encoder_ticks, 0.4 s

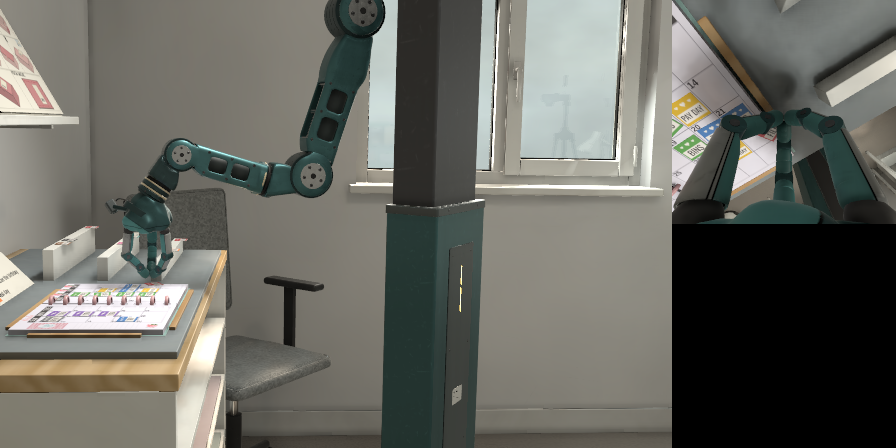R joints -49 10 96 2 -71 159, 370 296 906, 12 -17 -98, -41 -91 10, 2, tips 0 -10 151, 8 5 151, -8 4 151. Torso joints 794. Base. Camera -799 1478 1205, 52 -84 -12, -85 -53 2
1489,2165,3140,2067,1240,3861,2,0,-10,151,8,5,151,-8,4,151,794,0,0,2048

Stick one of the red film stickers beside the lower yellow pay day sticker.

1507,2163,3125,2073,1257,3846,7,0,-12,153,10,6,153,-10,6,153,794,0,0,2048
